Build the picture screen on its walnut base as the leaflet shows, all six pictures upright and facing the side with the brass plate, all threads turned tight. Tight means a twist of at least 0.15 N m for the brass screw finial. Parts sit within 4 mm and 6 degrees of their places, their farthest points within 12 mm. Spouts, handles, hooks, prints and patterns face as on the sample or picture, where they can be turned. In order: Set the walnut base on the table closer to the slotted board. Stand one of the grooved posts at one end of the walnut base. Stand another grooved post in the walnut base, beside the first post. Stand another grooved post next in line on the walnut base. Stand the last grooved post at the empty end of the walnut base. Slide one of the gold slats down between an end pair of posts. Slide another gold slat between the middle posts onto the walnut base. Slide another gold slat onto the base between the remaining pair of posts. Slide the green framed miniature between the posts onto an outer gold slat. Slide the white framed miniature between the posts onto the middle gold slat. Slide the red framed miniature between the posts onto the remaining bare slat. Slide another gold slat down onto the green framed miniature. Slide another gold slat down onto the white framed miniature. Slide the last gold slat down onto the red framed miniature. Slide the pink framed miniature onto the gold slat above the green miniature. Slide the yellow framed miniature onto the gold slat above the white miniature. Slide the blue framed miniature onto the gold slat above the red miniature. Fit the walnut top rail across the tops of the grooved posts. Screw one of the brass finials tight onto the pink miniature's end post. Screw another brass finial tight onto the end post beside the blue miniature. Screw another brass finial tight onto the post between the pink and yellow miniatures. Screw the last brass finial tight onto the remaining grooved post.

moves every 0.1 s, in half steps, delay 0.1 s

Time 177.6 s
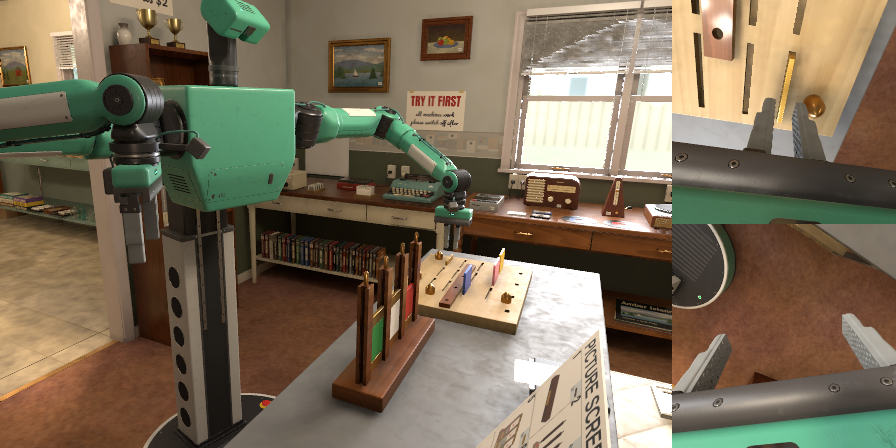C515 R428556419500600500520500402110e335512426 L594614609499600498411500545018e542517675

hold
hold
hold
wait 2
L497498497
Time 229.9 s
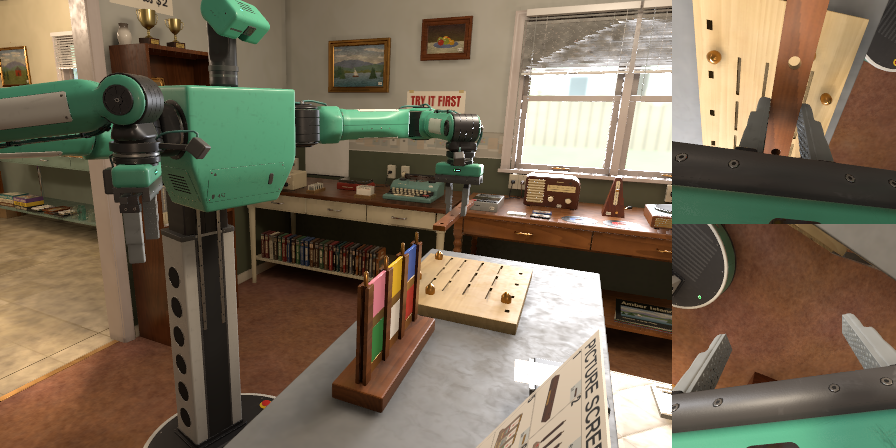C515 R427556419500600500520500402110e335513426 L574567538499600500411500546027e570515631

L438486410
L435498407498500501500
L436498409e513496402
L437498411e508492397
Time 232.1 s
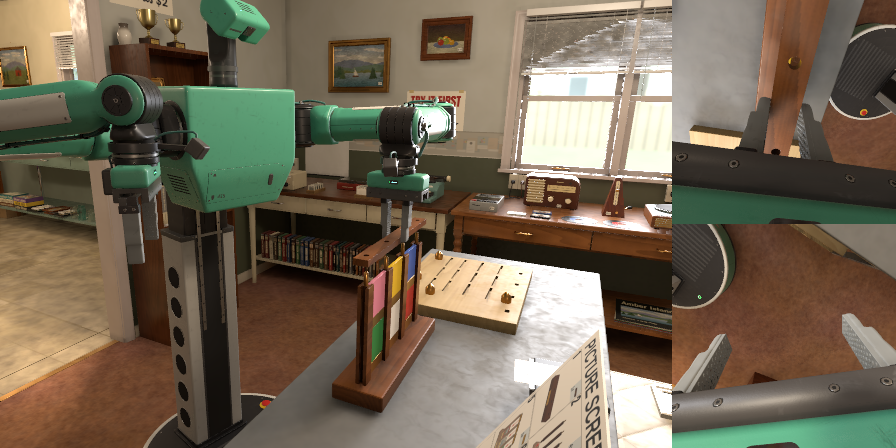C515 R427556419500600500520500402110e335513426 L529566470499600500411500546027e564512557

L501520502501498502500
L499522503
L499520503500500500500
L499520504
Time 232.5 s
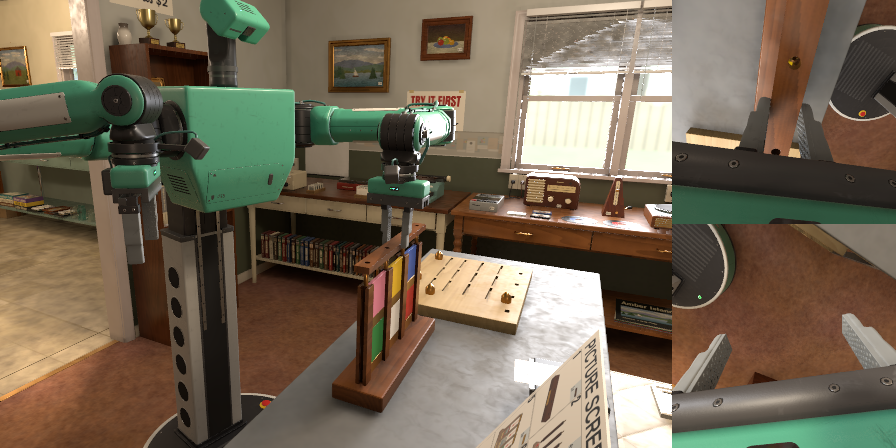C515 R427556419500600500520500402110e335513426 L529569470499600500411499545027e564514557

L499522504
L499522504
L499518503
L499510503
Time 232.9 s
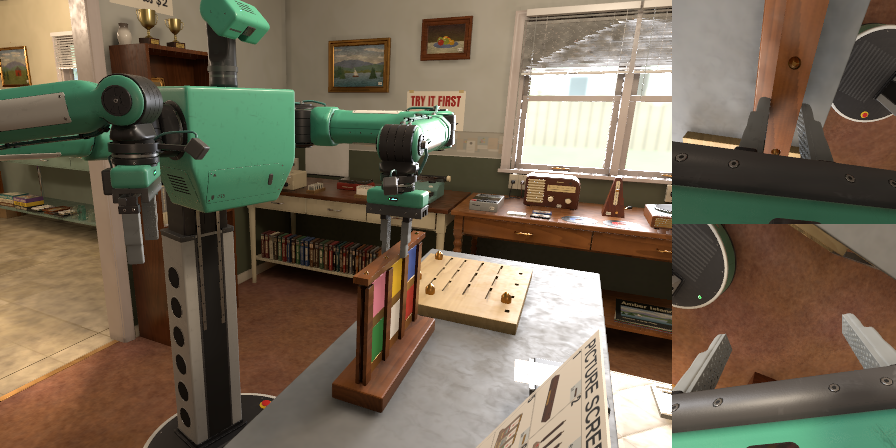C515 R427556419500600500520500402110e335513426 L529574470499600500411499545027e564517557

hold
L501498504
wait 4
L501498504
hold
hold
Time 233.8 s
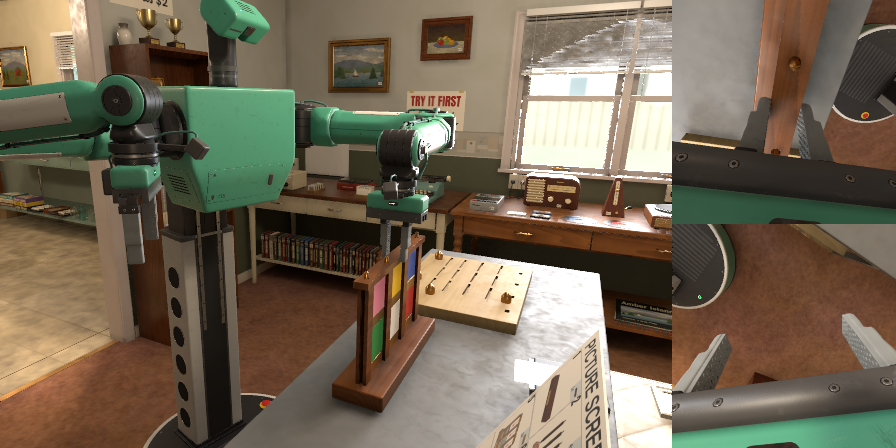C515 R427556419500600500520500402110e335513426 L529576470499600500411499545027e564518557

L499498504
hold
L499498504500500500515
hold
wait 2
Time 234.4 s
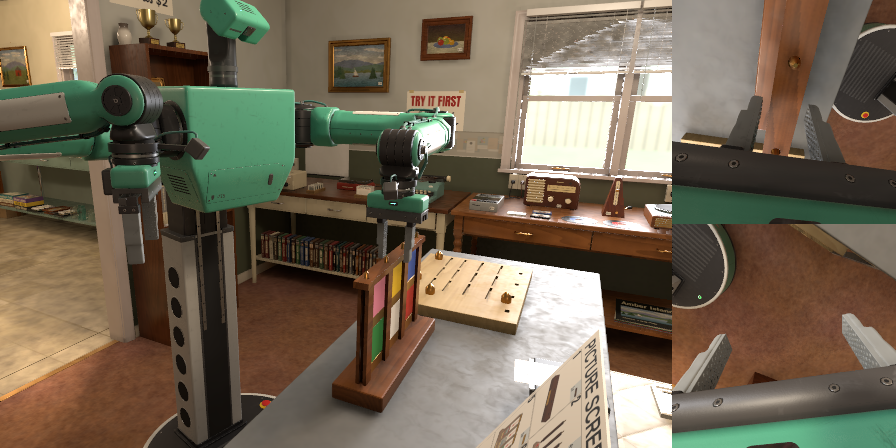C515 R427556419500600500520500402110e335513426 L529576470499600500411499545042e564518557

L501488502
L501470502
L502456508500498500500
L505456515500494500500
L511466528500486500500
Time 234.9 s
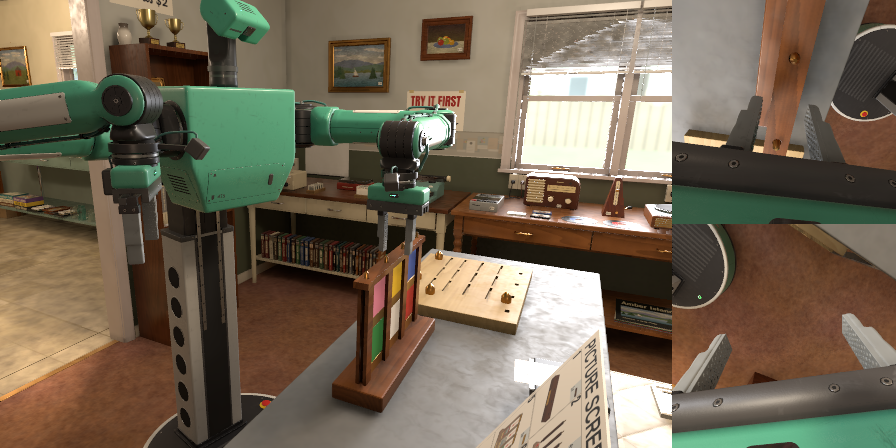C515 R427556419500600500520500402110e335513426 L529571470499600500411499545042e564515557

L519482540500478500500
L526492555500472500500
L530498564500466500500e523496560
L532498570500464500500e523496568
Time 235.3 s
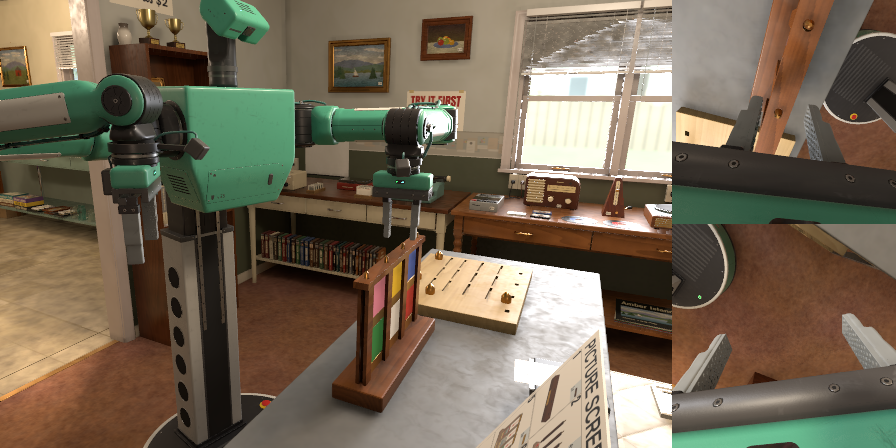C515 R427556419500600500520500402110e335513426 L533566478499600500405499531042e567514565

L533498571501462502500e522500571
Re506494498 L530498570501462502500e517500568
L530500570500464500500
L532500570500464500500
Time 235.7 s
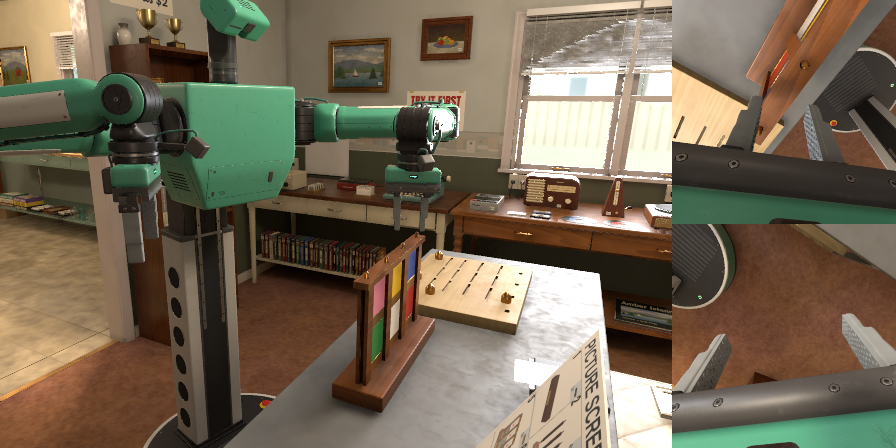C515 R428556419500600500520500402110e335512426 L540566492499600500400499504042e572512580

L534494569500462500500
L532500570502462499500
L532500570502464499500
L532504570500464500500e501502571
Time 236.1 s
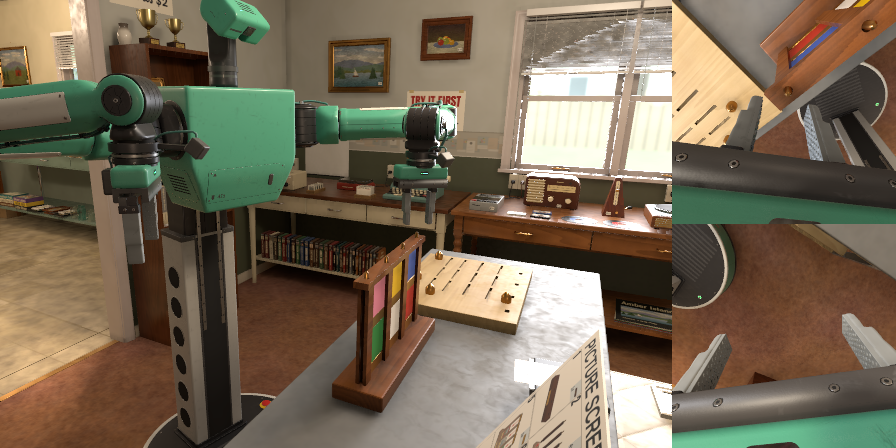C515 R427556419500600500520500402110e335513426 L546566506499600500403499477042e574513596

Re503502497 L532512570500464500500e499502576
L530534568501466502500e496514566
L527564561501468502500e496530560
L525582553500470500500e493530550
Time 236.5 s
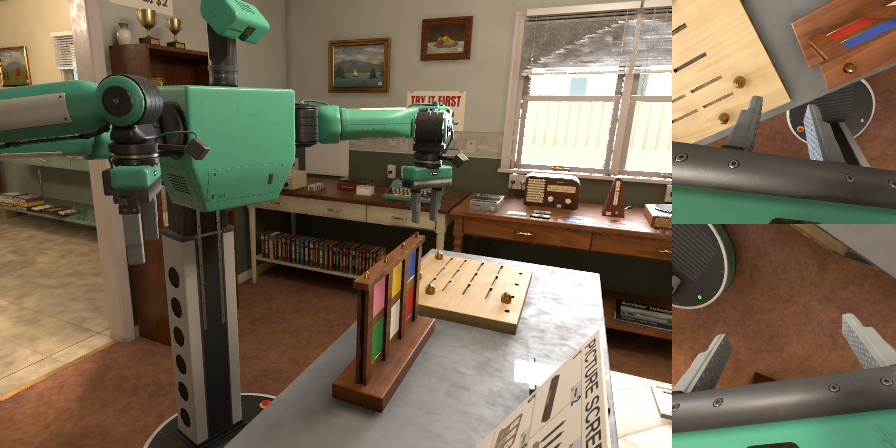C515 R427557419500600500520500402110e335513426 L553570520499600500412499452042e574515612

L522594552500474500500
L521592548500476500500
L522594550500474500500
L521592548500476500500
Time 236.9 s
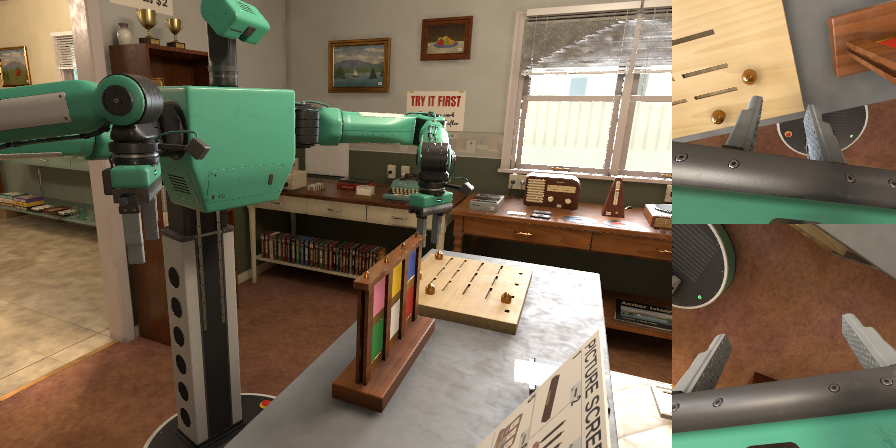C515 R428556419500600500520500402110e335513426 L558589531499600500424499435042e572522623

L519588547500476500500
L516574539499480498500e492518521
L514560531499484498500
L510544524500488500500
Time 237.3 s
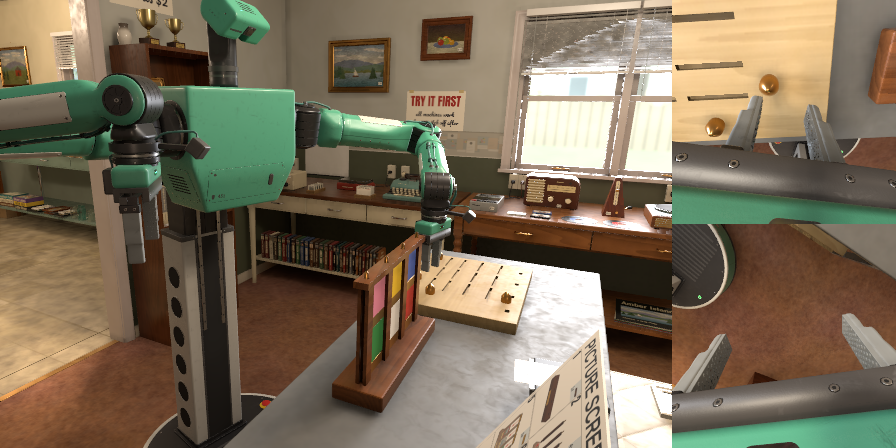C515 R428556419500600500520500402110e335513426 L563607540499600500436499423042e569528630

L506532519500490500500
L504518511
hold
hold
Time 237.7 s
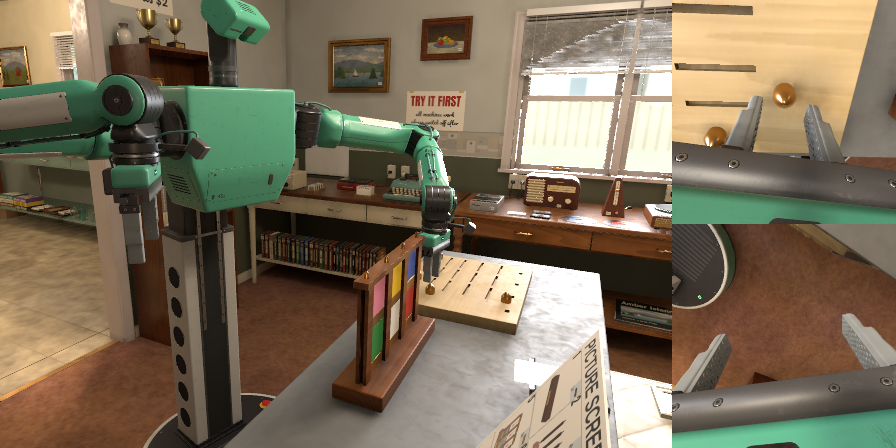C515 R428556419500600500520500402110e335513426 L565615543499600499442499419042e568530632

hold
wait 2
L497498499
hold
hold
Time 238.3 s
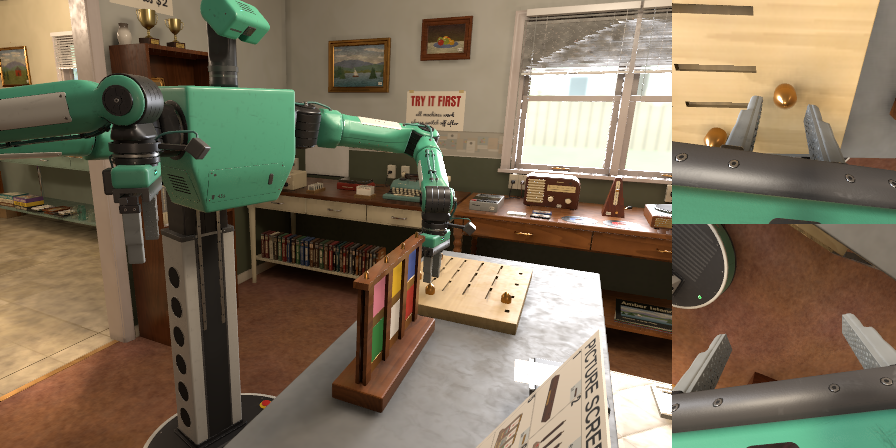C515 R428556419500600500520500402110e335513426 L564615543499600499442499419042e569530632

hold
L498514501
L498528501
L498532501
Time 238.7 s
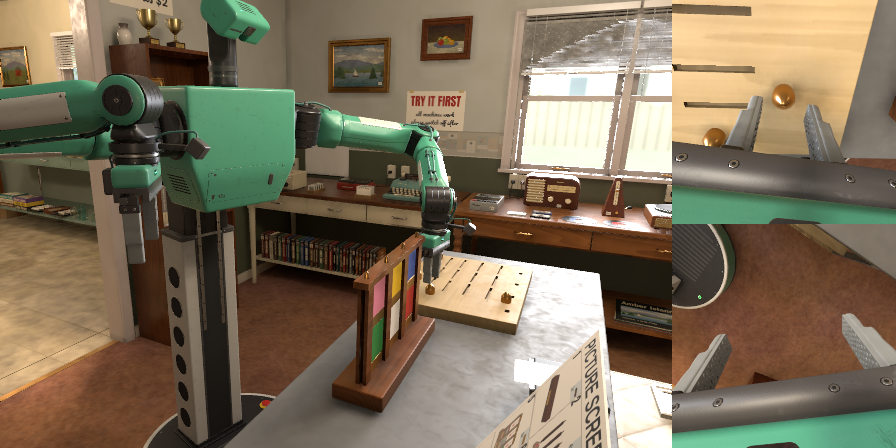C515 R428556419500600500520500402110e335513426 L564617543499600499442499419042e569531631

L498528501
L499524503
L499518503
hold
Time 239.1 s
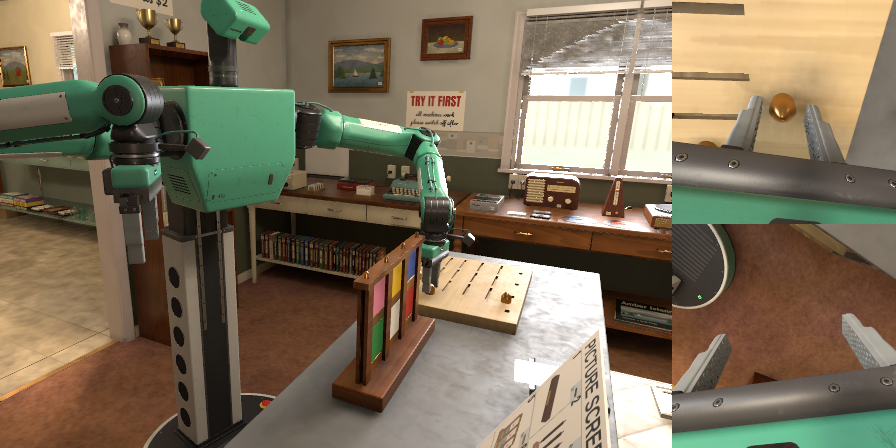C515 R428556419500600500520500402110e335513426 L564623543499600499442499419042e569533630

L498502501
hold
L499500503500500500460
L499498503500500500460
L499498503500500500460
hold
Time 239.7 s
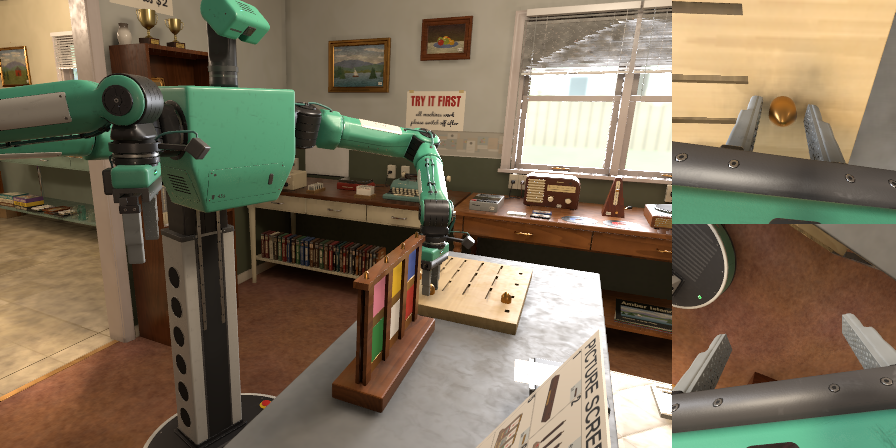C515 R428556419500600500520500402110e335513426 L564624543499600499442499419042e569534630

hold
L501498502500500500466
hold
hold
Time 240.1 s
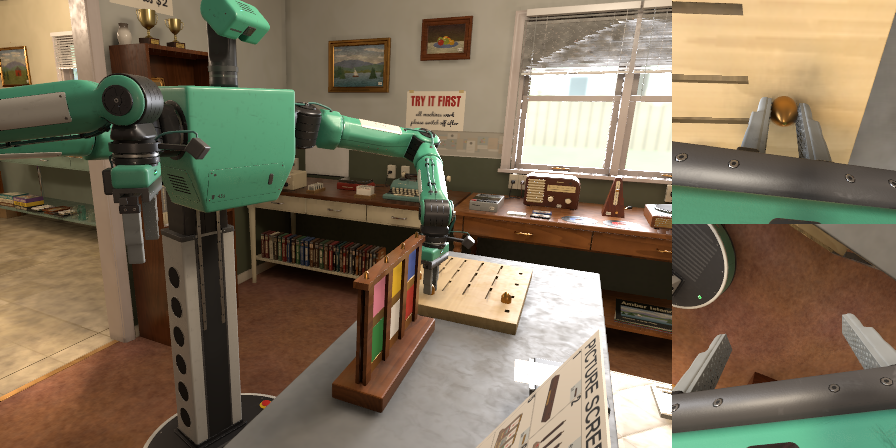C515 R428556419500600500520500402110e335513426 L564624543499600500442499419025e569534630

L498498501
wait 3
L498480501
L497458497500498500500
L490436482500492500500e506478492
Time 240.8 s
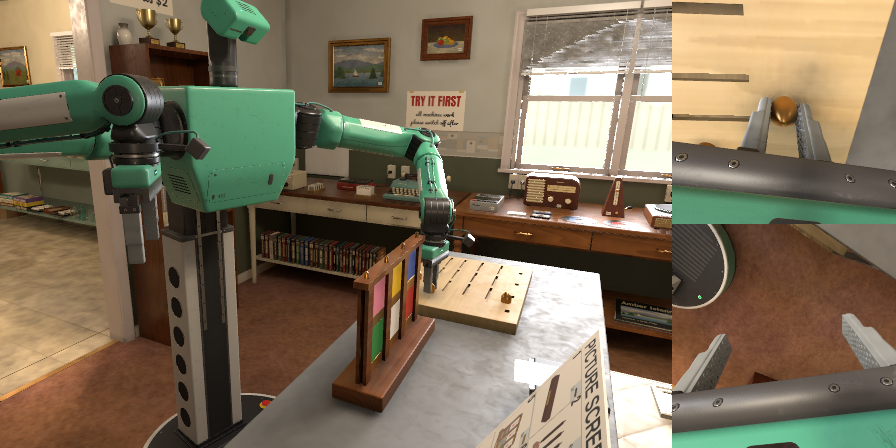C515 R428556419500600500520500402110e335513426 L564621543499600499442499419025e569533630

L484420467500486500500e510474478
L479410458500484500500e511474469
L475406453500482500500e512476465
L476404451500480500500e513474460
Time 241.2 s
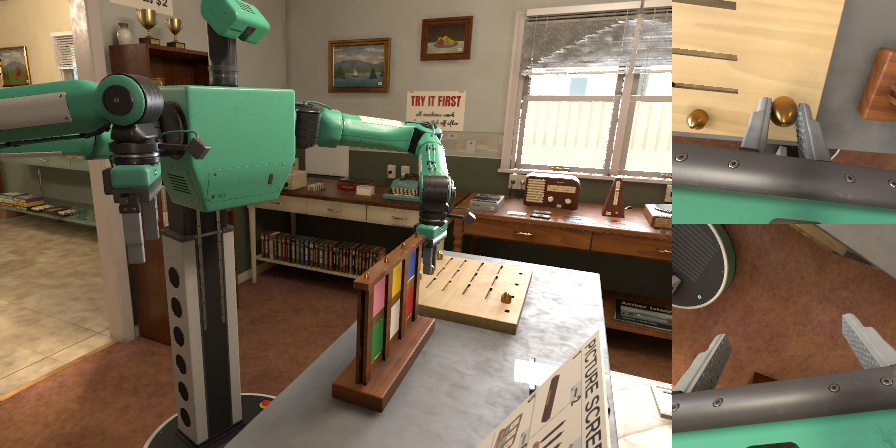C515 R428556419500600500520500402110e335513426 L561605536499600500450499413025e570528627

L474404451500480500500e512472452
L474404450500480500500e512472450
L473404448500480500500e511466440
L473408448500478500500
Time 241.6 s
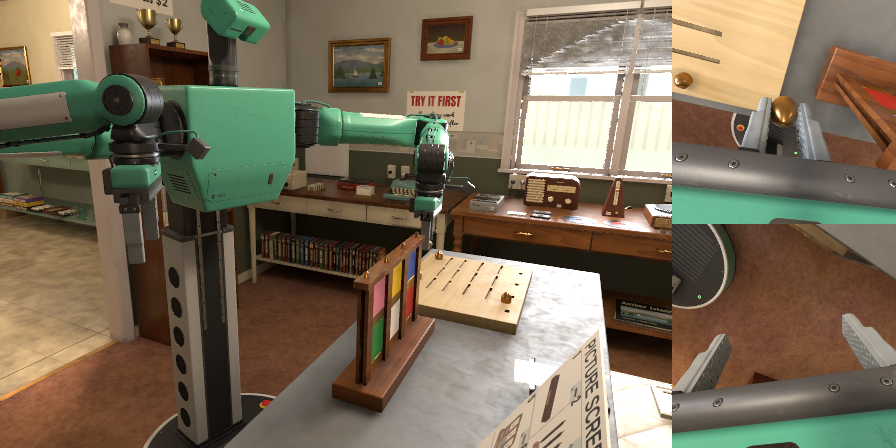C515 R428556419500600500520500402110e335513426 L555585525500600500463499407025e573522618

L472410444500476500500
L466426433500474500500
L460446420500470500500
L455472411498466501500e495486397
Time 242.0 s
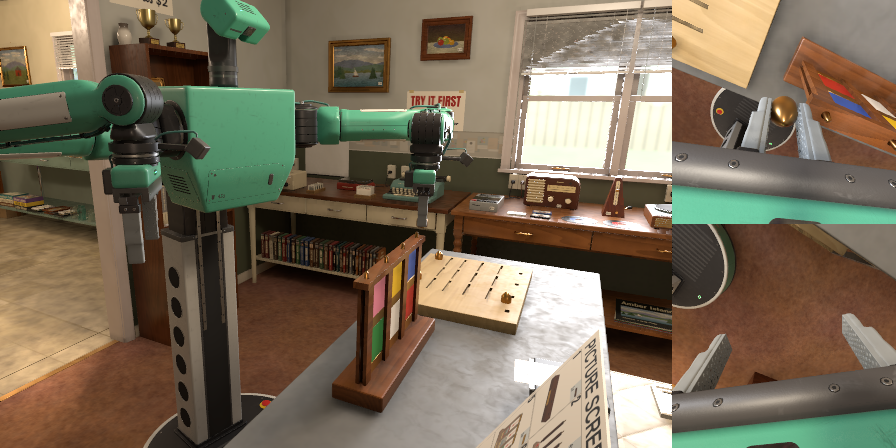C515 R427556419500600500520500402110e335513426 L549568512500600500481500402025e574515604

L452488408498462501500e489488397
Re502502499 L452496406498462501500e486496393
L454496407500462500500e477496394
L452496408500462500500e471492394
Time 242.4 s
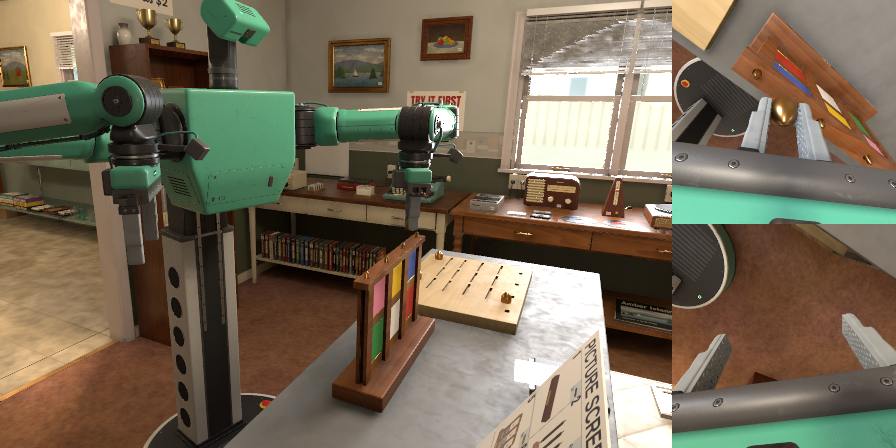C515 R428556419500600500520500402110e335513426 L538565489499600501512501401025e571512576

L452500408498462501500
L454498406498462501500
L454498407498464501500
L454496407499464498500
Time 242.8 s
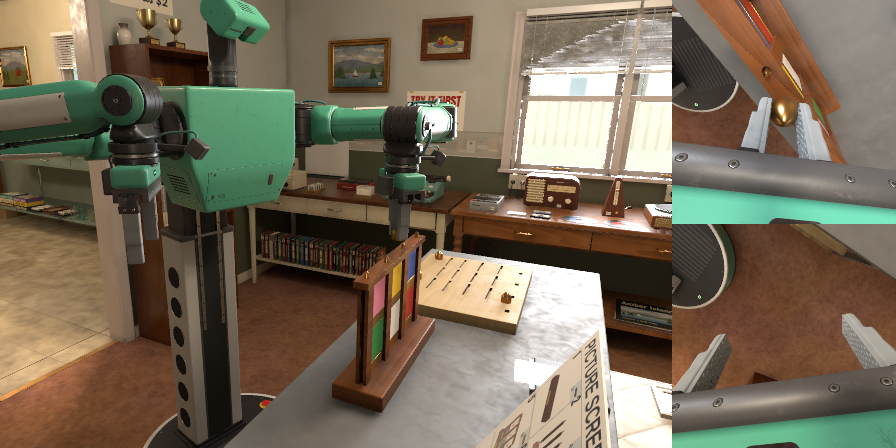C515 R427556419500600500520500402110e335513426 L529565471499600501536501407025e565512560

L455496409499462498500e442496407
Re504498499 L456496413498464501500e442494415
L460496420498468501500
L466496433498472501500
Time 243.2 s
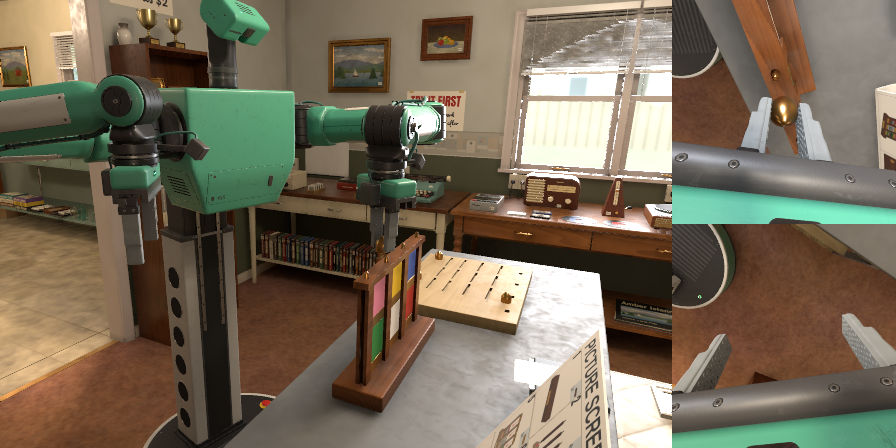C515 R427556418500600500520500402110e335514426 L520565451499600501559501419025e553512541

L473500448499478498500
L482498464497484499500
L489498478498490501500
L496498493
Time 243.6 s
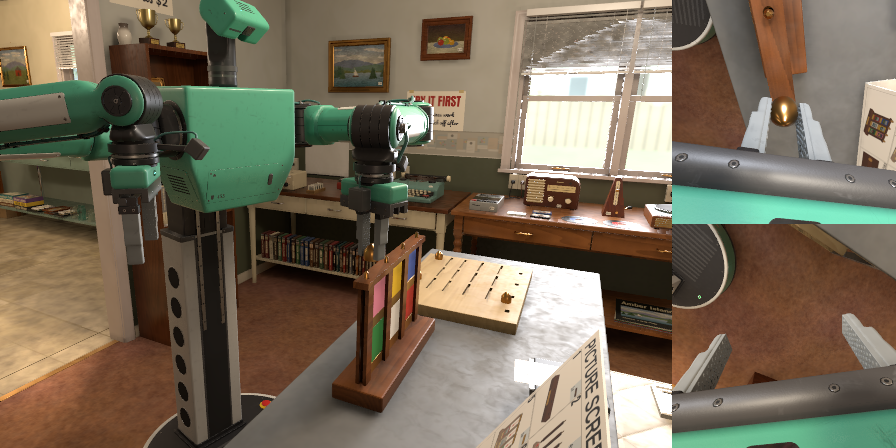C515 R427556419500600500520500402110e335513426 L514565440499600500571501429025e543512529

L498498501500498500500
hold
hold
L501496504
hold
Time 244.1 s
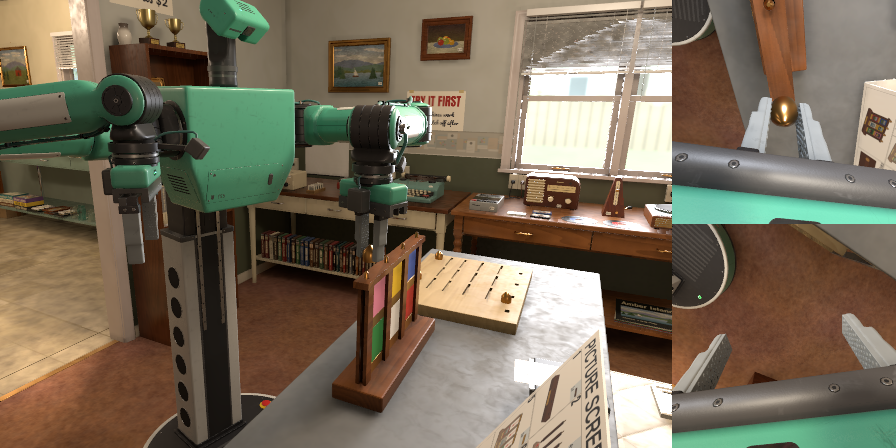C515 R427556419500600500520500402110e335513426 L514565439499600500572501430025e542512529

L502496506
L502496508
hold
L501498504
hold
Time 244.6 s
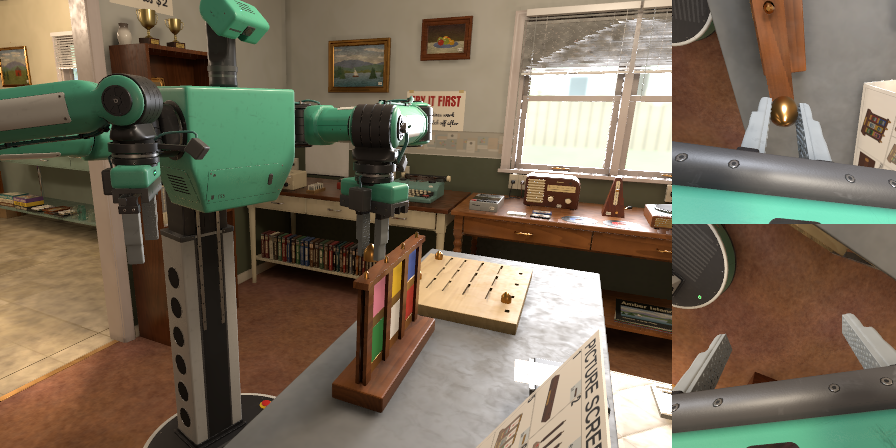C515 R427556419500600500520500402110e335513426 L515564440499600500572501430025e543512529

hold
L495510497
L489520493
L489524493
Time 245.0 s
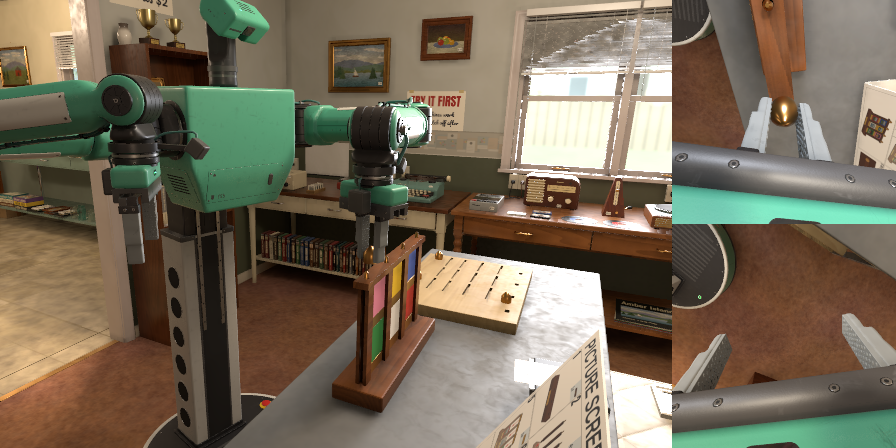C515 R427556419500600500520500402110e335513426 L514566439499600500571501430025e542512529

L495522497
L496520501
L499514503497504499500
L499508504499526498500e494502494
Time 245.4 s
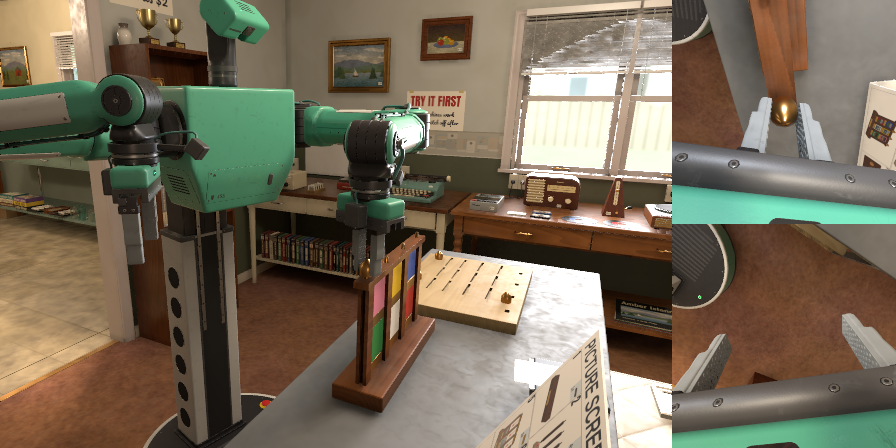C515 R427556419500600500520500402110e335513426 L513571438499600500571501430025e541515527

L501502504500554500500e494496494
L501502504500582500500
L501502502500604500500
L501502502500612500500
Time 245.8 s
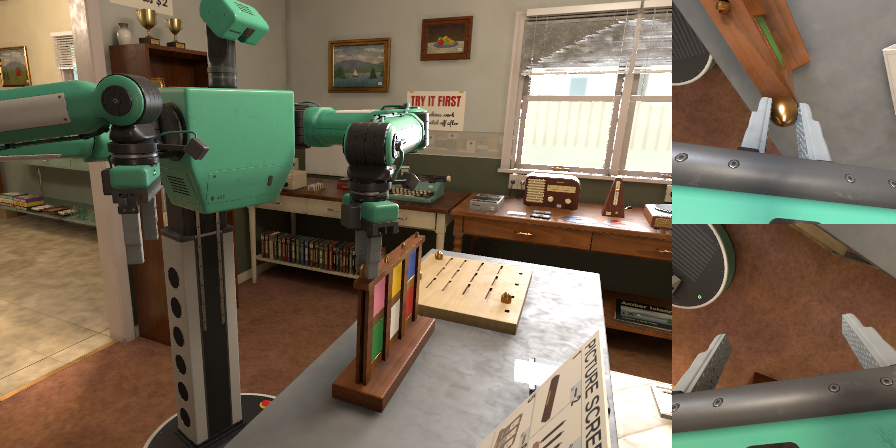C515 R427556419500600500520500402110e335513426 L513572438500600500534500406025e541515527

L501502504500616500500e497504499
L499502504498616501500
L499502504500616500500
L499502503500614500500e494504494
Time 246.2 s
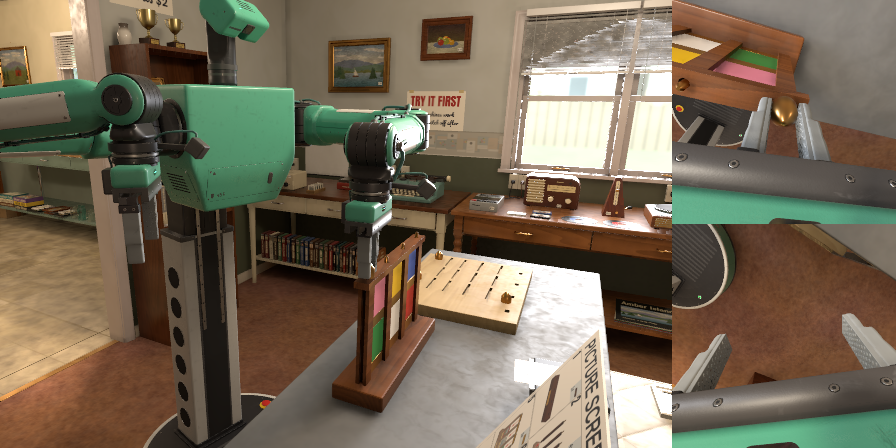C515 R427556419500600500520500402110e335512426 L513572438499600500453500412025e541516527

L499502503500614500500
L499502503500614500500
L499502504500614500500e496504495
L499502504498614501500
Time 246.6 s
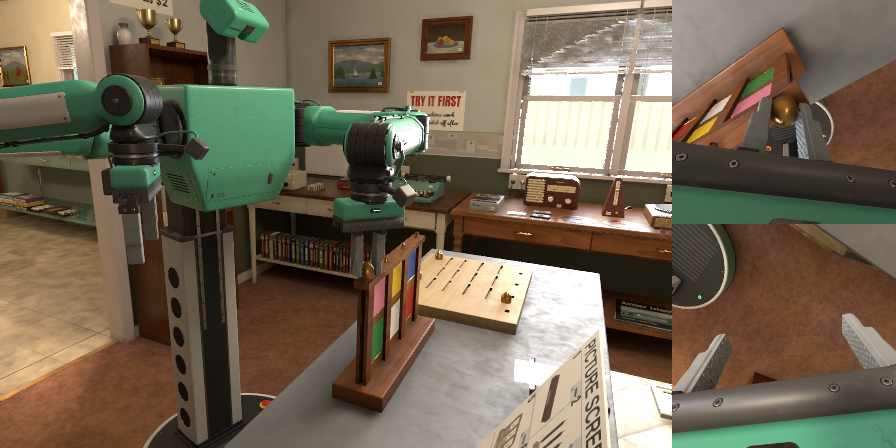C515 R427556419500600500520500402110e335512426 L513572438499600500403499475025e541517527

L499502504498614501500
L499502504500616500500e497502497
L499502504499616498500
L499502504499614498500
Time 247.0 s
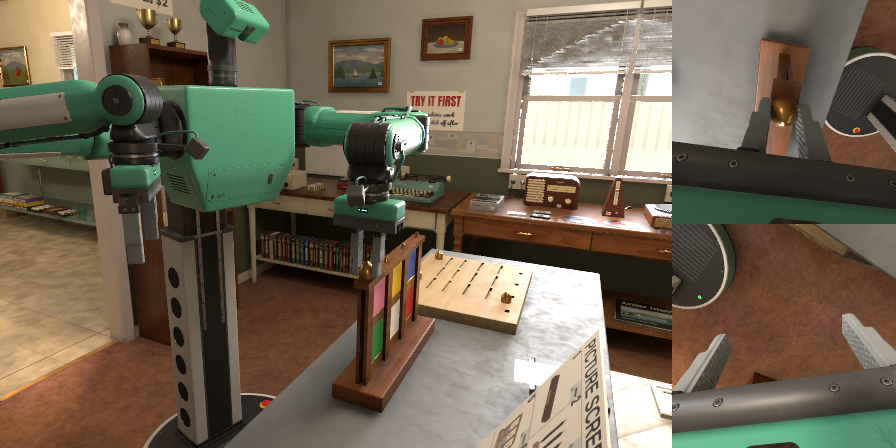C515 R427556419500600500520500402110e335513426 L513572438499600500417499555025e541517527

L499502504500614500500e497502497
L499502504500614500500
L499502504500614500500
L500502506500616500500e499502496
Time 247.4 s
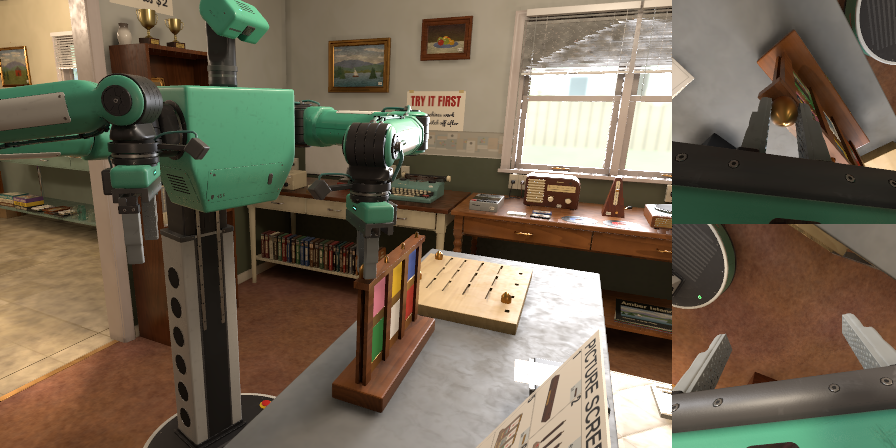C515 R427556419500600500520500402110e335513426 L512572438499600500485499599025e541517527

L500502506500616500500
L500502506500614500500
L502502506500614500500e499502496
L502502506500614500500
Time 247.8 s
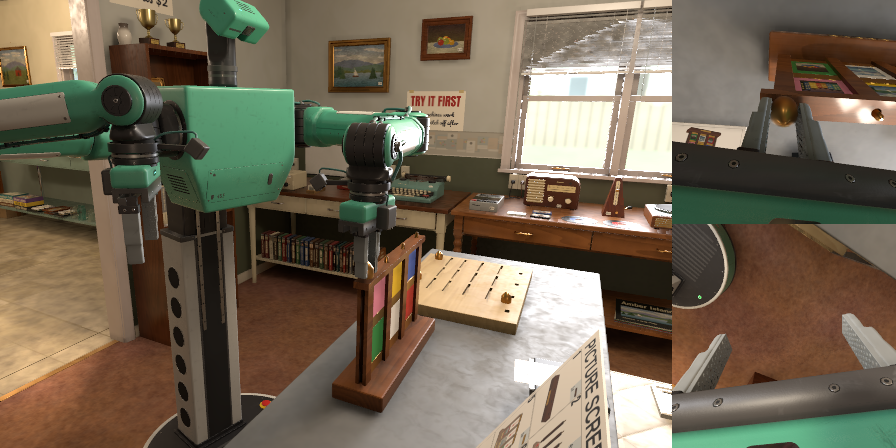C515 R427556419500600500520500402110e335513426 L512572438500600500563500577025e541517527

L501502504500612500500
L501502504500596500500
L501502504500572500510e497500497
L501502504500540500500
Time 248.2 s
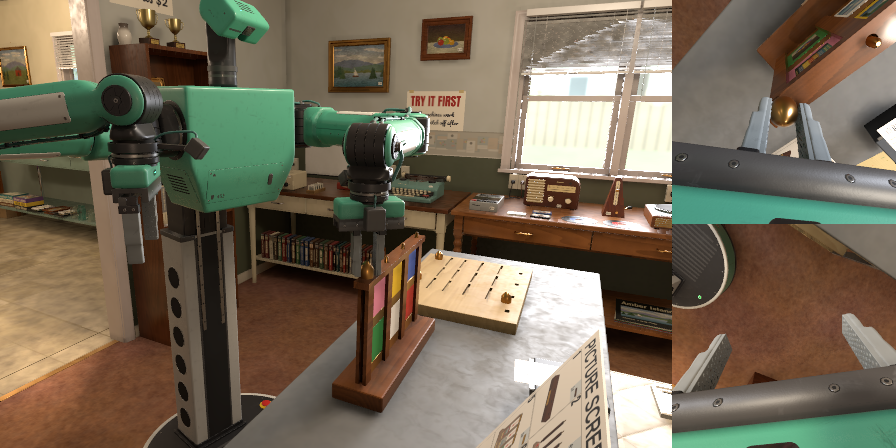C515 R427556419500600500520500402110e335513426 L513572438499600500599500515025e541518528

hold
L499498504500502500500
L499496504500496500500
L499496504500472500500
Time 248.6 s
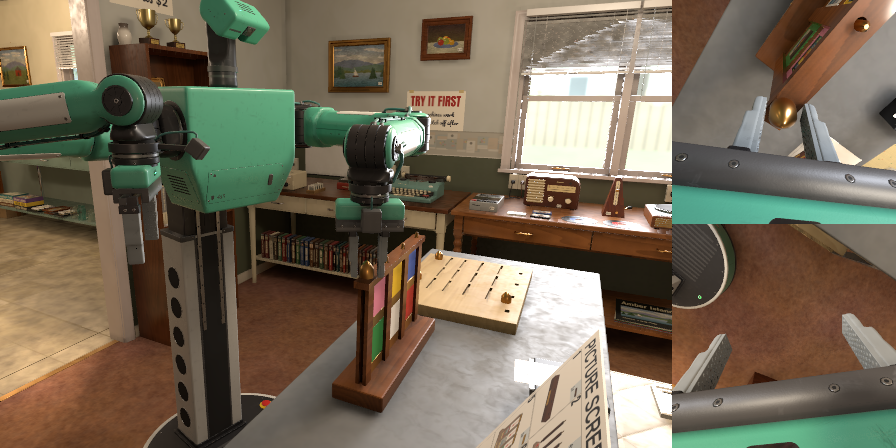C515 R427556419500600500520500402110e335513426 L513572438500600501600500504035e541517528

L499496503500444500500
L499498503500416500500e496500495
L501498502500396500500
L501498504500388500500
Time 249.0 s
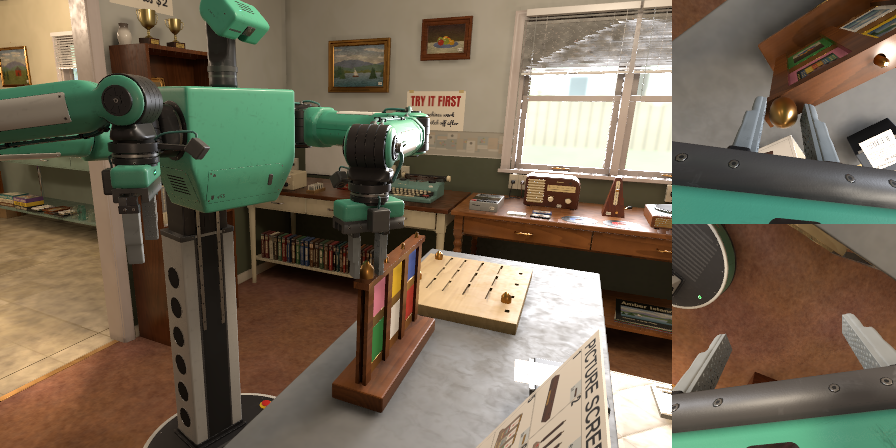C515 R427556419500600500520500402110e335513426 L513572438499600501582500557035e541517528

L499498504500388500500e497500497
L499498504500386500500
L499496503500386500500
L499498504500386500500e496500493
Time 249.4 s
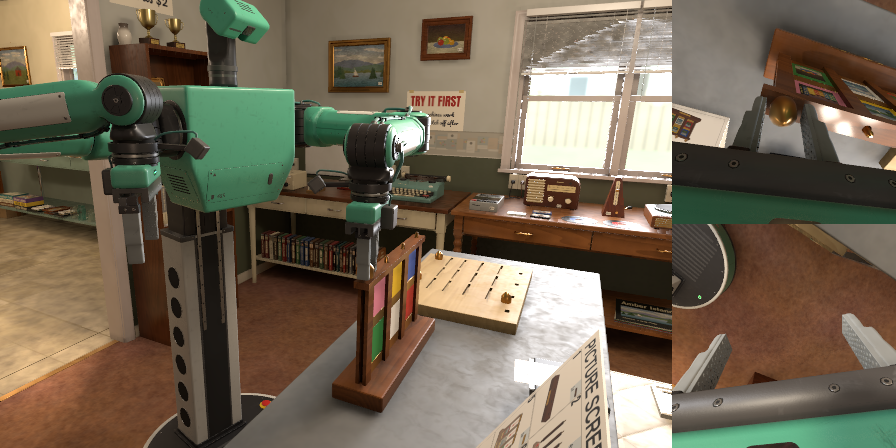C515 R427556419500600500520500402110e335513426 L513572438499600500524500597035e541517528

L501498502500386500500
L501498502500386500500e496498495
L499498504502386499500
L499496504502386499500e494500495
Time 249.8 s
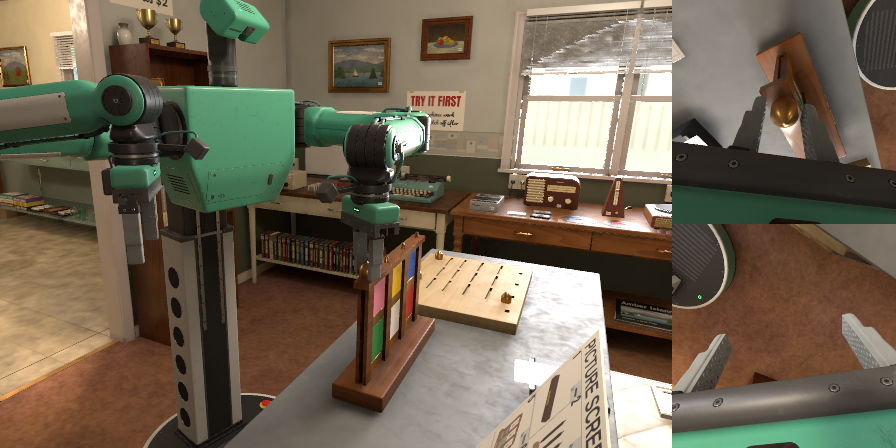C515 R427556419500600500520500402110e335513426 L513572438499600500444500583035e541517528

L499498504500386500500
L501498502500386500500e497500497
L499498503500386500500
L499498503500386500500e497498497
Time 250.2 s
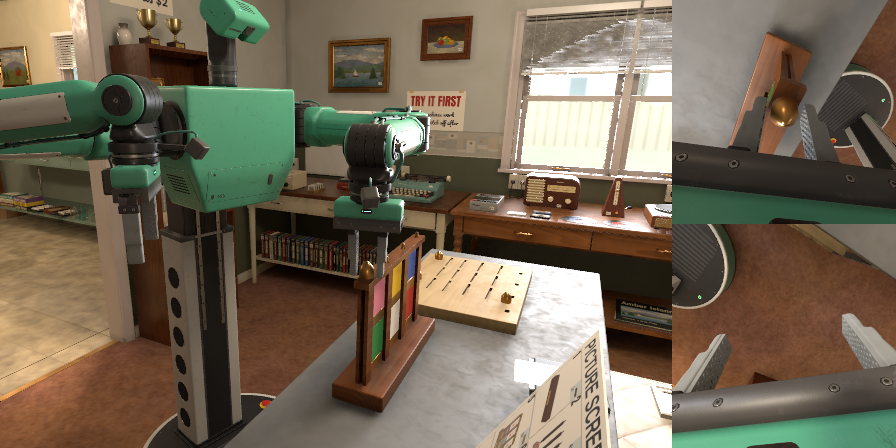C515 R427556419500600500520500402110e335513426 L513572438500600501401500514035e541517528

L499500504500386500500
L501498504500386500500e499498498
L499498504500386500500
L499496503500386500500e497498497
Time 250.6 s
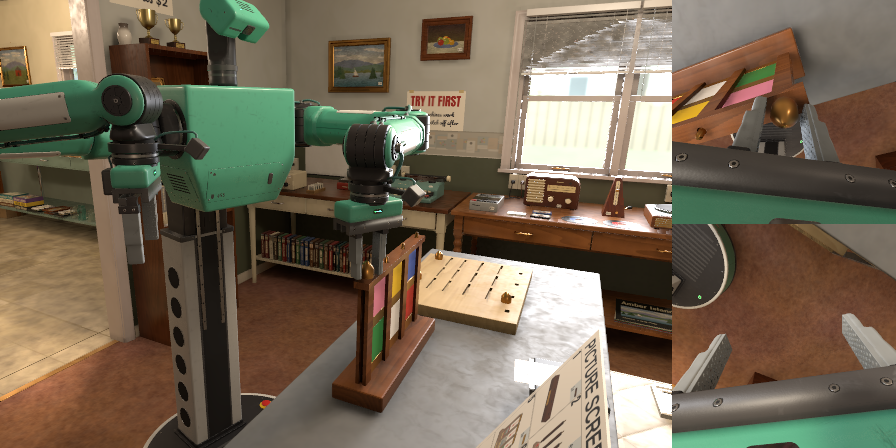C515 R427556419500600500520500402110e335512426 L513572438500600500423500436035e541516527

L499498503500386500500
Re504502499 L501498502500386500500e497498497
L499498504500386500500
L501496504500386500500
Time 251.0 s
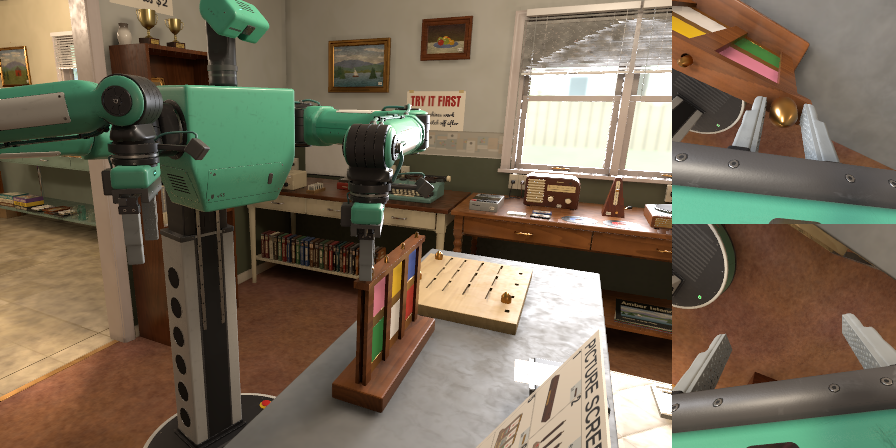C515 R427557419500600500520500402110e335512426 L513572438500600501496501400035e541516527

L501496504500390500500e497500499
Re503504497 L501498504500404500500
L499498503500426500500e495494497
L499500503500458500500
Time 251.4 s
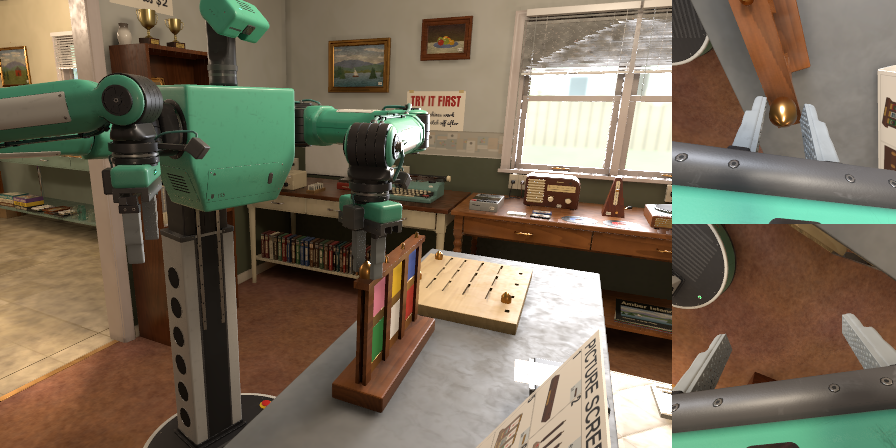C515 R427557419500600500520500402110e335513426 L513572438499600501568501427035e541516527

hold
L499498504
L499498504498500501465
hold
